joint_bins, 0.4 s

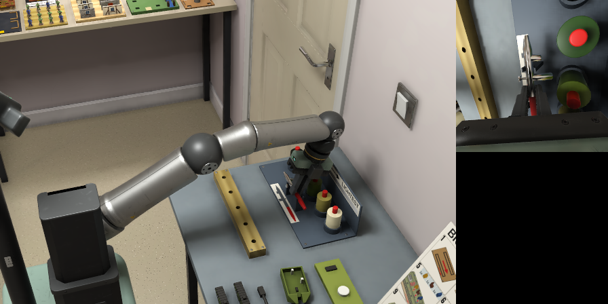R joints 94 52 17 50 -10 99 -81, 74 -603 56, 0 34 -94, 0 -94 -34, 11. Torso joints 336. Base. Camera -1084 -27 1241, 74 -24 -63, -30 -95 1

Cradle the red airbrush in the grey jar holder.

128 128 128 128 128 128 128 56 128 128 128 128
